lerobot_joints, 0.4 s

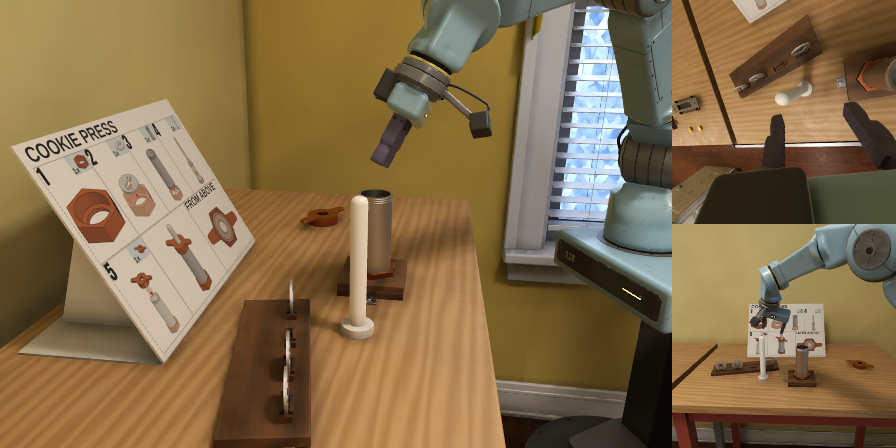R joints -35 37 -21 71 -8 53 33, 694 242 1100, 49 4 -87, -41 -87 -27, 59. Torso joints 502. Base. Camera 918 922 1256, -23 -92 -33, -97 24 0
{"j1.pos": -35.4, "j2.pos": 36.7, "j3.pos": -21.3, "j4.pos": 71.1, "j5.pos": -7.9, "j6.pos": 53.0, "j7.pos": 33.1, "grip.pos": 82, "t1.pos": 501.6, "forward.pos": 0.0, "left.pos": 0.0, "turn_left.pos": 0.0}

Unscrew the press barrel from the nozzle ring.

{"j1.pos": -34.3, "j2.pos": 39.5, "j3.pos": -31.1, "j4.pos": 64.7, "j5.pos": -0.8, "j6.pos": 69.7, "j7.pos": 63.9, "grip.pos": 89, "t1.pos": 501.6, "forward.pos": 0.1, "left.pos": 0.1, "turn_left.pos": 0.0}
